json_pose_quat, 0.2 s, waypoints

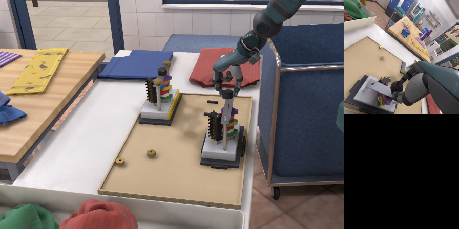R 292 -357 213, -6 3 -100, 56 -83 -6, 14, tips 16 27 124, 15 68 125, 7 45 63. Base. Camera 932 547 805, -38 -77 -52, -88 48 -5
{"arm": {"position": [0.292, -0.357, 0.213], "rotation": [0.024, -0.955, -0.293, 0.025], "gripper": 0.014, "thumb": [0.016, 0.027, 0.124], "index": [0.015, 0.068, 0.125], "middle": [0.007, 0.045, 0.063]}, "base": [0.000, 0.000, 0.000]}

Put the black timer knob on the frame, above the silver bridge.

{"arm": {"position": [0.285, -0.368, 0.195], "rotation": [-0.019, -0.938, -0.340, 0.061], "gripper": 0.000, "thumb": [0.016, 0.038, 0.121], "index": [0.017, 0.057, 0.123]}}
